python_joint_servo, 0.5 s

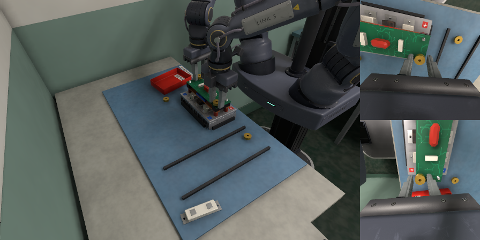R joints -19 20 -2 113 -23 55 118, 388 -138 111, 0 0 -100, 100 8 0, 31. L joints -12 37 23 97 -35 64 -123, 435 30 111, 0 0 -100, -8 100 0, 31. Torso joints 453. Base. Camera 804 458 551, -34 -65 -68, -85 52 -6
right.servo_j([-0.339, 0.356, -0.033, 1.980, -0.400, 0.957, 2.057])
right.gripper.move(0.031)
left.servo_j([-0.217, 0.654, 0.400, 1.696, -0.605, 1.115, -2.150])
left.gripper.move(0.031)
torso.move(0.453)
base.move(0.000, 0.000, 0.000)

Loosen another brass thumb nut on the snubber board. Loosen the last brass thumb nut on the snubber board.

right.servo_j([-0.419, 0.362, -0.128, 1.979, -0.364, 0.945, 2.515])
right.gripper.move(0.000)
left.servo_j([-0.145, 0.678, 0.504, 1.694, -0.667, 1.147, -2.596])
left.gripper.move(0.000)
